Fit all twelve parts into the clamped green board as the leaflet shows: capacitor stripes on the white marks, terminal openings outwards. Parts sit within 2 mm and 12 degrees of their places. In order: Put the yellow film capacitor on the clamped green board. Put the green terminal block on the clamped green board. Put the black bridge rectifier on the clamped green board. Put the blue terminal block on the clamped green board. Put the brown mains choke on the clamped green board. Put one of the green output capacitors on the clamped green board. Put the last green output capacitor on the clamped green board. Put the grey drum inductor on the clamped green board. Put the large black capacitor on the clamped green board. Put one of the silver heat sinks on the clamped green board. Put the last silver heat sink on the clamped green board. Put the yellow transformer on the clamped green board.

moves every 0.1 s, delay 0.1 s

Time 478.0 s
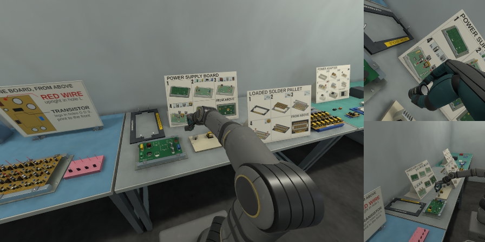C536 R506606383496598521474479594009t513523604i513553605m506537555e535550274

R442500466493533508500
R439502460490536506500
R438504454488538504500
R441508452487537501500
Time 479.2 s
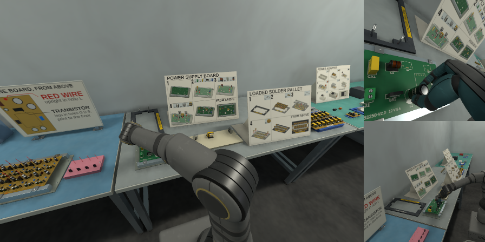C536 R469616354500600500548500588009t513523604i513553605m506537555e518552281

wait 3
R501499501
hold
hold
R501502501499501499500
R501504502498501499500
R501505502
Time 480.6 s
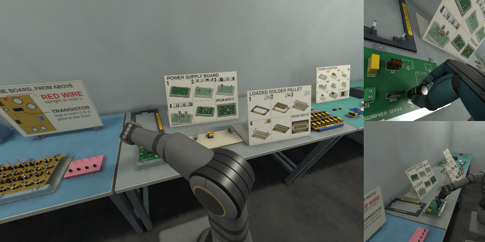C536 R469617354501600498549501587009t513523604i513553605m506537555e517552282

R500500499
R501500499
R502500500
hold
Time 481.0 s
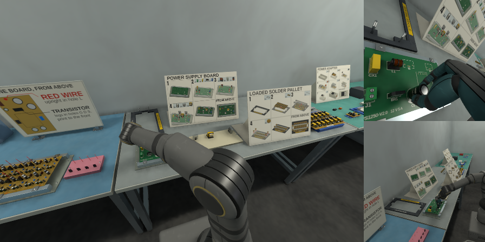C536 R469617354501600498549501587009t513523604i513553605m506537555e517552282

R502501501
R501502501
R500503501
hold
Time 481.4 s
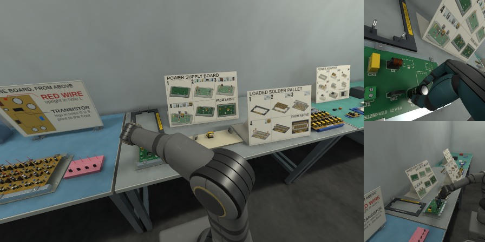C536 R469617354501600498549501587009t513523604i513553605m506537555e517552282

R500502501
hold
hold
Rt500507498m500501499
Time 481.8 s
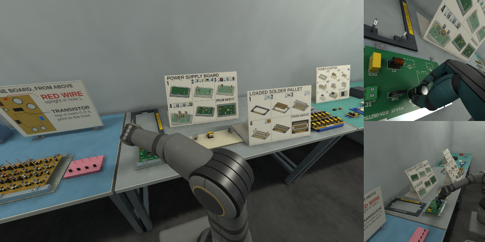C536 R469618354501600498549501587009t513523604i513553605m506537555e517552282

hold
hold
Rt500504499i501496499
Rt501500500i500500501m500499501
Rt500499500i500501500
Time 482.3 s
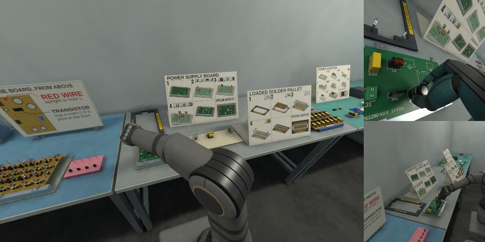C536 R469618354501600498549501587010t513522604i513553605m506538554e517552282

Rt500498500i500501499
Rt500498500i500502499
Rt500497500i500503500
R501499500t500497500i500504500
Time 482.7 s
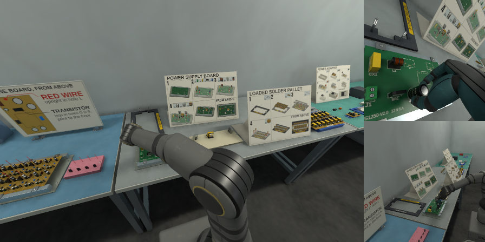C536 R469618354501600498549501587013t513520604i513555605m506537555e517552282

R501495501t500499500i500504500m500500503
R502486502501500500500m500500505
R505477507503498501500m500500505
R515471520510493505500m500500504
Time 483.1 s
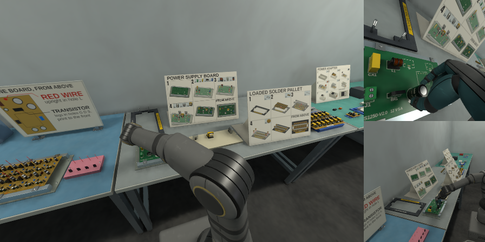C536 R469616354501600498549501587017t513519604i513560605m506536559e518552282

R528471535517486508500
R542477549523479508500m500500502
R553484555524475505500
R561492553520471499500
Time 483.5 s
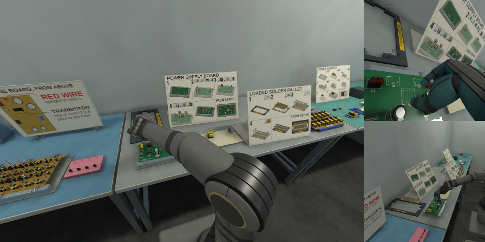C536 R477607366492598516535488593017t513519604i513560605m506536562e528550276

R567497547514470493500
R566501536504472489500
R563503526496475488500
R558505519489477488500
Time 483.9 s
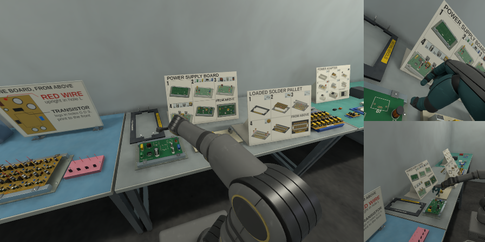C536 R497607381492596525503475597017t513519604i513560605m506536562e533550274

R555511513483478489500
R550518508480479492500
R535522504483484495500
R519523502490490498500
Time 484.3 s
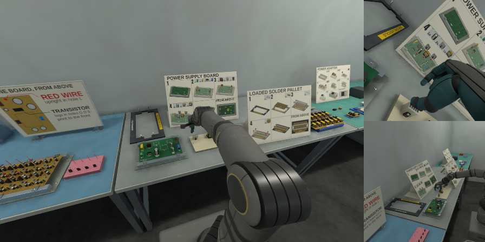C536 R515611384499600506479494598017t513519604i513560605m506536562e529551281

R507517500
R502510500499498500500
hold
hold
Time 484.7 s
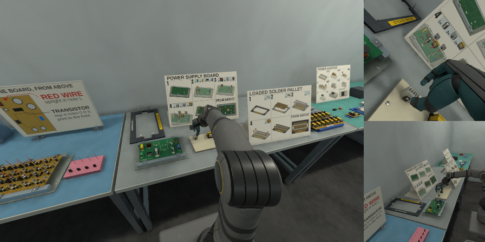C536 R519616384500600500473500596017t513519604i513560605m506536562e527551284

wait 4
R500500500
hold
hold
R500505500
R500510500t500504499i500496499m500500499
R500514500t500501500i500499500m499500500
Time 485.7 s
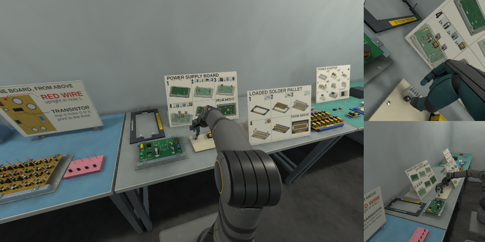C536 R518617384500600500472500596016t513519604i513560605m506536562e527551284

R500514501t500501500i500499500
R501510501t500504500i500496500m500500499
Rt500500501i500499500m500500501
Rt500501500i500499500m500500501
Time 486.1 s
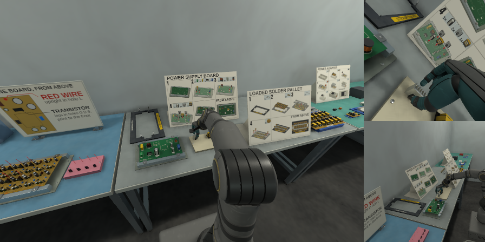C536 R518621384500600500473500596012t513522604i513556605m505536562e526552285

Rt500506499i500495499m500500498
Rt500502500i500499500m500501500
Rt500505499i500496499m500500499
Rt500502501i500498501m500500501
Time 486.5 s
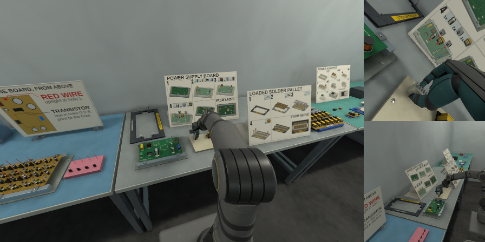C536 R518621384500600500473500596008t513525604i513554605m505537561e526552285

Rm500500501
Rt500502501i500498501
Rt500505500i500495500
Rt500501500i500494500
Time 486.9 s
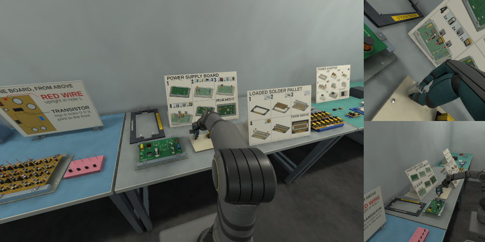C536 R518621384500600500473500596004t513527605i513552606m505537562e526552285

Rt500502499i500498499
Rt500507498i501495498m500500499
Rt501510497i501494497m500500497
R500496500
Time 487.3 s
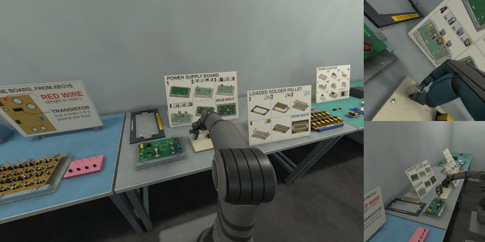C536 R518621384500600500473500596003t513528605i513550605m505537562e526552285

R499488500t501508498i501493498m500500497
R492478500502500500500m500500497
R481469498506500501500
R464468495511500502500
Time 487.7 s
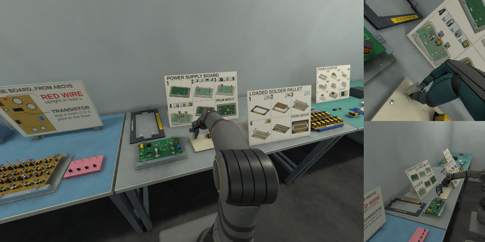C536 R517617384500600501473499596002t513529605i513550605m505537558e528551283

R445474491514500504500m500500497
R431483488513500505500
R424490485509499506500
R422495483502499504500
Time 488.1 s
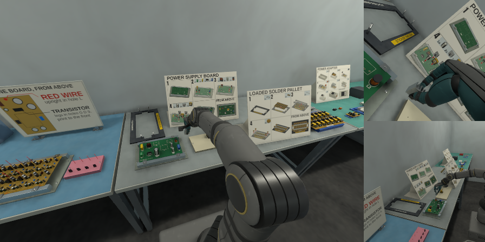C536 R500609382496599515473485595002t513529605i513550605m505537555e532550277

R422499481496500502500
R426504481490500498500
R434509481487500496500
R449514484487500495500
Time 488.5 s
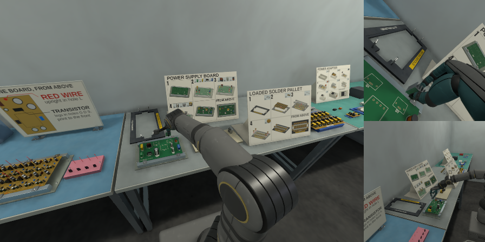C536 R475609375495599511473489596002t513529605i513550605m505537555e524551280

R467517489491500496500
R483516495495500498500
hold
R499505500499500500500
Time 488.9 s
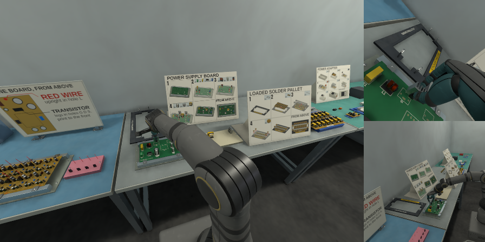C536 R464614371500600500473499596002t513529605i513550605m505537555e519552284

hold
hold
hold
hold
hold
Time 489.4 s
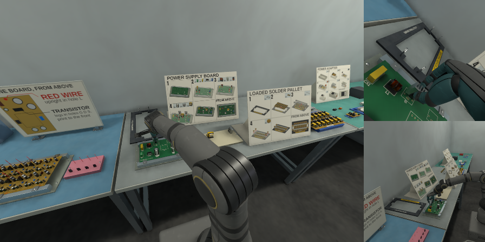C536 R465615371500600500473500596002t513529605i513550605m505537555e518552284

R501499501
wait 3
R501502500
R501504500
R501504501
hold
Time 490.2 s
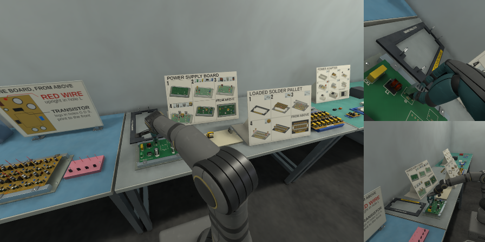C536 R465616371500600500473500596002t513529605i513550605m505537555e518552284

hold
R500500500
hold
R500500499
R501500499
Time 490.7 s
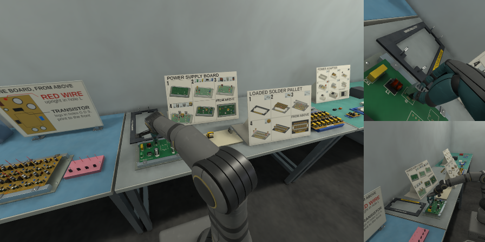C536 R465616371500600500473500596002t513529605i513550605m505537555e518552284

R502500499
R502500501
hold
R501501502
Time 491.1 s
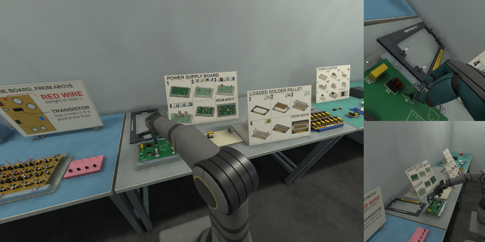C536 R465616371500600500473500596002t513529605i513550605m505537555e518552284

R500502501
R500503500
R500503500
hold
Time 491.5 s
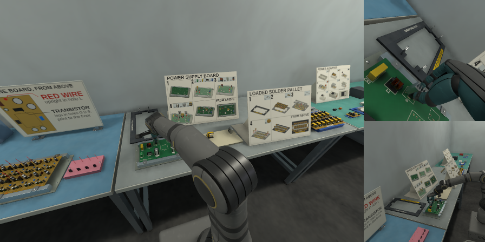C536 R465617371500600500473500596002t513529605i513550605m505537555e518553284

hold
hold
Rt500505498i501494498
R501501501t500502500i500498500
Rt500499500i500501500
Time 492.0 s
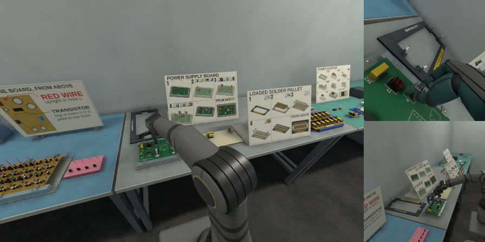C536 R465617371500600500473500596002t513528605i513550605m505537555e518553284

Rt500499500i500501500
Rt500498500i500502500
R500500500t500498500i500503500
R500498500t500494500i500506500m500500501
R501495500t500488500i500510500m500500504
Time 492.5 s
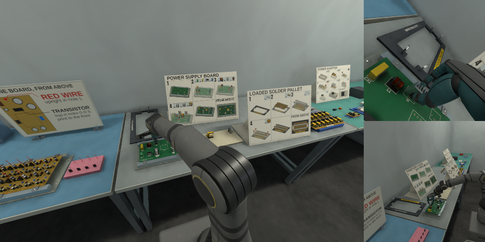C536 R465618371500600500473500596007t513526605i513553606m505537555e518553284

R505488502500500501500t500489500i500510500
R512483504502500502500m500500503
R528481509505500503500m500500504
R544483514509500504500t500499500
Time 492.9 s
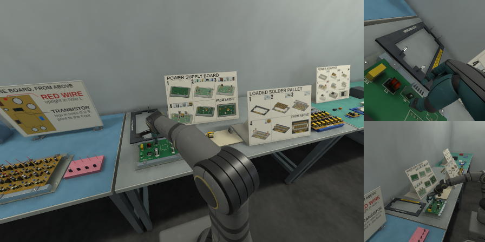C536 R467614372499600501473499596023t513515605i513564606m505537559e521552283

R560488518511500504500m500500503
R569492520512500504500
R575495521512500502500
R576496521511500500500
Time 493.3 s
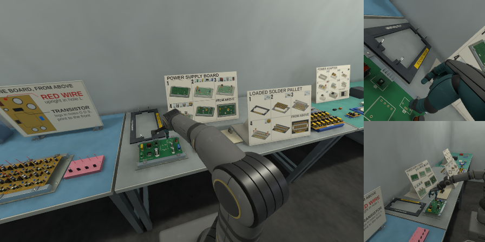C536 R485610378494599513473486595024t513514605i513564606m505537562e530550277

R577497521509501498500
R577498521507501497500e514501500
R577500520504501496500
R577500520502500495500
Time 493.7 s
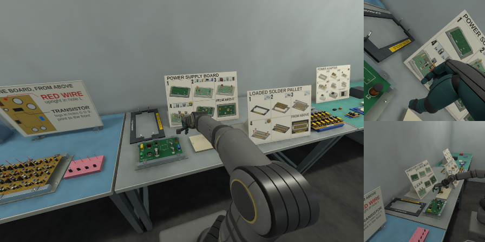C536 R509609385495597523473477594024t513514605i513564606m505537562e534550276

R577501519499501495500
R578500519497501495500
R577500518495500496500
R577500519494500497500
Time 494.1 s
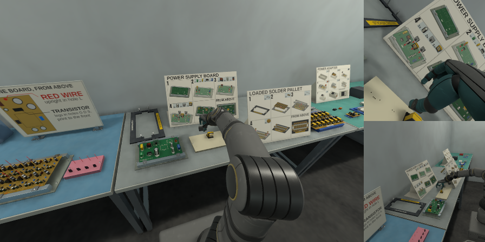C536 R534609391500598521473480594024t513514605i513564606m505537562e527552285

R577502518491500498500
R576505517489500500500
R570509515487500501500
R561513512488500503500
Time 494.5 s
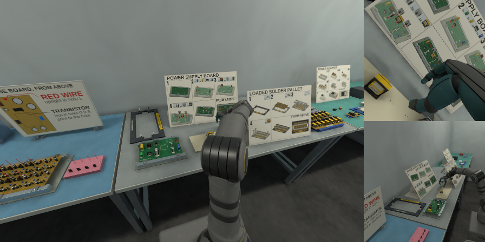C536 R559610397502599511473490596024t513514605i513564606m505537562e525560306

R544517507490500502500
R527518504494500502500
R512513501
hold
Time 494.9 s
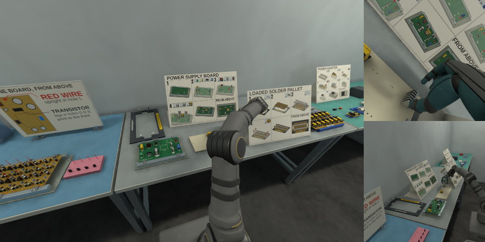C536 R573615399500600500472500596024t513514605i513564606m505537562e532567316

hold
hold
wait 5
R500505501
R500510501
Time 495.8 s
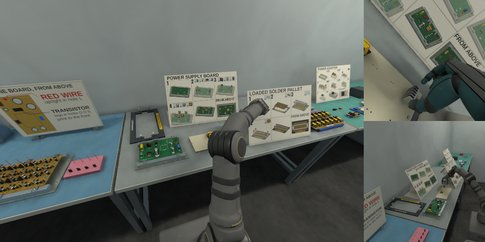C536 R573616399500600500472500596024t513514605i513564606m505537562e532567316

R500514500
R500514500
R499510500
hold
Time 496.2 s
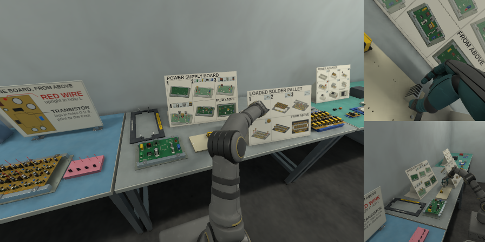C536 R573620399500600500472500596024t513514605i513564606m505537562e532568316

hold
hold
hold
Rt500506500i499494500
hold
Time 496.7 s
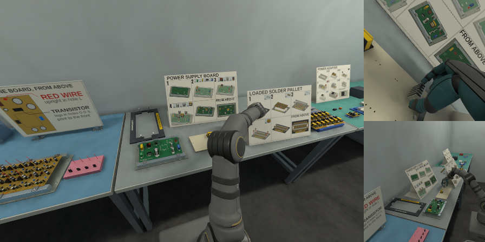C536 R573621399500600500472500596022t513515605i513563606m505537562e532568316

Rt500506500i500494500
Rt500505500i500493500
Rt500503500i500493500
R500500500t500504499i500496499
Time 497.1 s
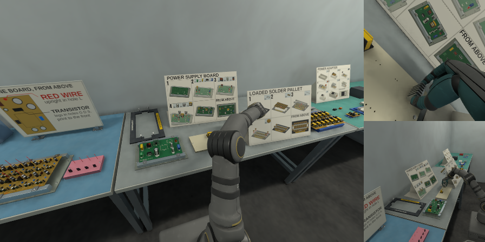C536 R573621399500600500472500596015t513520605i512557606m505537562e532568316

Rt500508498i501493498m500500498
Rt501509498m500500497
R500496500t501510498i502491498
R500488500m500500497
R493477499503504499500e490492491
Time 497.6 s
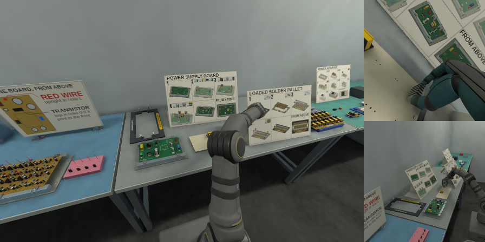C536 R573621399500600500472500596013t513521605i513557606m505537560e532568316

R481468497507509498500
R463465494512518498500m500500497
R447470490516526499500e472458428
R441480487516529501500e488461419
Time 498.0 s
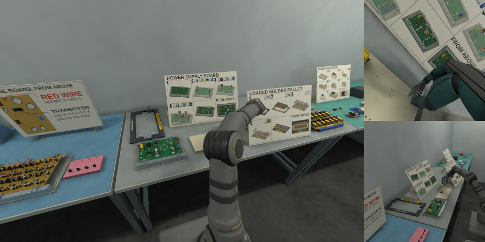C536 R566611398502600508484492598013t513521605i513557606m505537557e523559304

R447490488514525503500m500501498e503471430
R457495491510519504500e510484451
R464497495508516505500e509491467
R466498495506515505500e502495476
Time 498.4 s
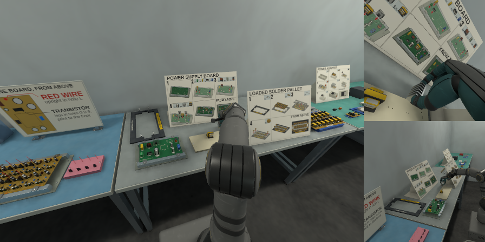C536 R550607395504597522512478597014t513521605i513557606m505538554e525552285

R458499493506518507500
R444498489506524510500
R431496486504531513500
R424494483502535515500
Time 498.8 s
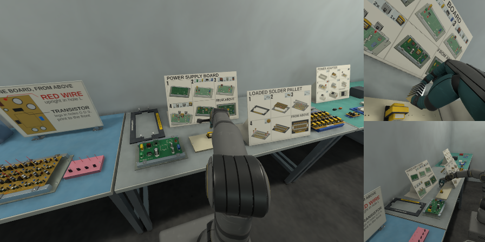C536 R536607392501596527535474590014t513521605i513557606m505538554e510554279

R422497482497537515500
R422501481492537514500
R421504480487538512500
R422507479483538509500
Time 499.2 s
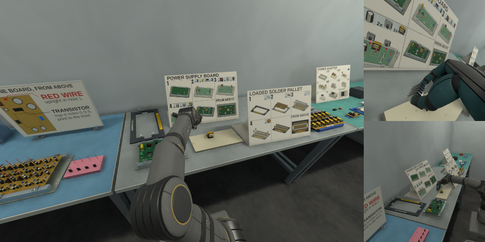C536 R511605386496597526571485569014t513521605i513557606m505538554e485569277

R426511480481536505500
R435515481480533501500
R451520485483526499500
R469522490487517499500
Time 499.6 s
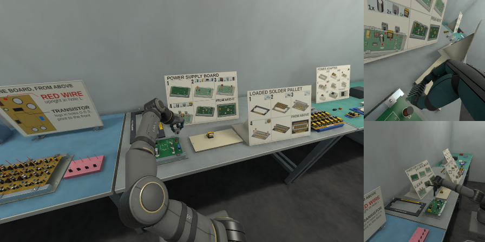C536 R488609379498600509593498538014t513521605i513557606m505538554e478580288

R485520495
R495513498496503500500
hold
hold
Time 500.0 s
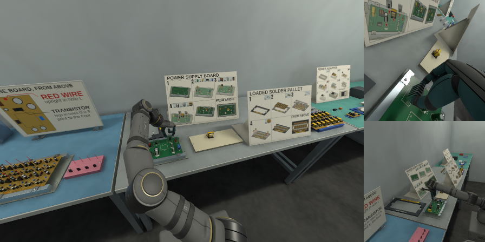C536 R483614376500600501596500527014t513521605i513557606m505538554e477583292

hold
hold
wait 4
R501502501500501500500t502509498
R501504500500501499500
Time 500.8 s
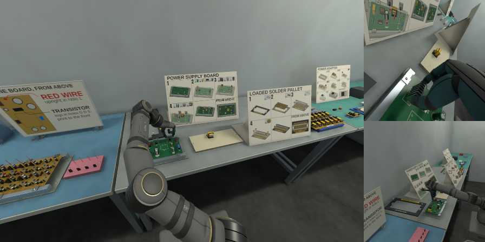C536 R483615376500600500596500527014t513521605i513557606m505538554e477583292

R501504500
R502503500500501499500
R501501501
hold
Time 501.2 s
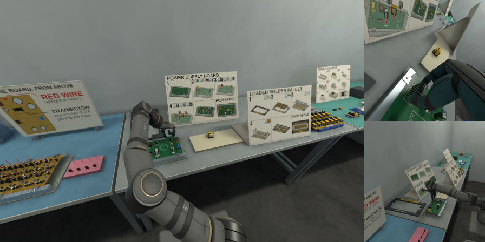C536 R483616376501600500597499526014t514521605i513557606m505538554e477584292

R500500501
hold
R500500500
R500500499
hold
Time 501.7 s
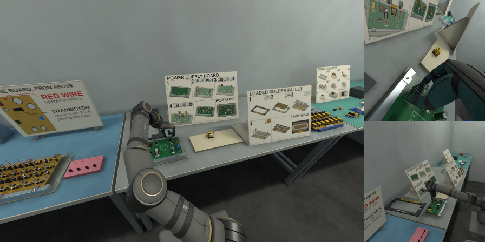C536 R483616376501600500597499526014t514521605i513557606m505538554e477584292

R501500499
R502501500
R502502501
R501502501
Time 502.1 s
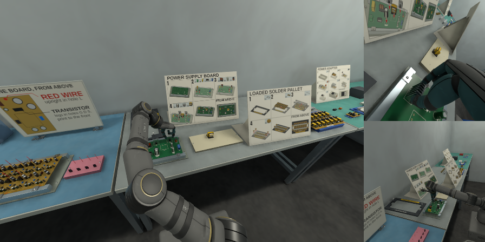C536 R483616376501600500597499526014t514521605i513557606m505538554e477584292

R501503501
hold
hold
hold
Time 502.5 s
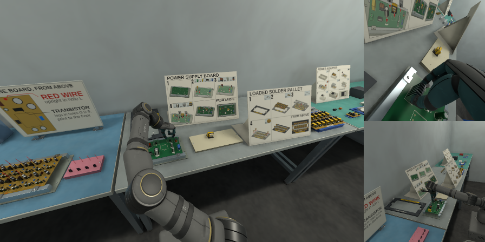C536 R483617376501600500597499526014t514521605i513557606m505538554e477584292

hold
Rt500504499i500495499
R501501501t500501500i500499500
Rt500499500i500501500
Rt500499500i500502500
